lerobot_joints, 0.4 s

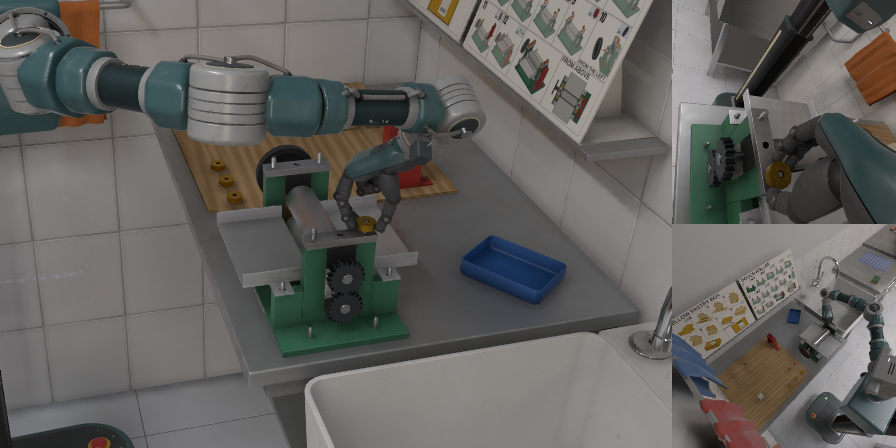R joints 105 55 -117 63 130 -109 -133, 494 -377 1029, -1 0 -100, -77 64 1, 25, tips 14 26 124, 25 66 125, 6 67 125, -10 43 56, -22 42 51. Torso joints 722. Base. Camera -13 -1479 1739, 33 79 -51, 93 -35 6
{"j1.pos": 105.1, "j2.pos": 55.1, "j3.pos": -116.6, "j4.pos": 62.7, "j5.pos": 130.2, "j6.pos": -108.6, "j7.pos": -133.4, "grip.pos": 26, "thumb_x.pos": 13.9, "thumb_y.pos": 25.9, "thumb_z.pos": 124.4, "index_x.pos": 24.7, "index_y.pos": 66.1, "index_z.pos": 125.5, "middle_x.pos": 5.9, "middle_y.pos": 66.6, "middle_z.pos": 124.9, "ring_x.pos": -10.1, "ring_y.pos": 43.4, "ring_z.pos": 55.5, "little_x.pos": -21.9, "little_y.pos": 41.7, "little_z.pos": 50.8, "t1.pos": 721.6, "forward.pos": 0.0, "left.pos": 0.0, "turn_left.pos": 0.0}

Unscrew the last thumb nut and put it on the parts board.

{"j1.pos": 111.0, "j2.pos": 70.1, "j3.pos": -118.4, "j4.pos": 76.2, "j5.pos": 136.0, "j6.pos": -82.4, "j7.pos": -89.8, "grip.pos": 34, "thumb_x.pos": 14.9, "thumb_y.pos": 22.3, "thumb_z.pos": 124.3, "index_x.pos": 23.8, "index_y.pos": 70.7, "index_z.pos": 125.5, "middle_x.pos": 5.9, "middle_y.pos": 70.1, "middle_z.pos": 124.8, "ring_x.pos": -10.1, "ring_y.pos": 41.2, "ring_z.pos": 60.7, "little_x.pos": -21.4, "little_y.pos": 39.6, "little_z.pos": 55.4, "t1.pos": 721.4, "forward.pos": -0.1, "left.pos": 0.0, "turn_left.pos": 0.0}
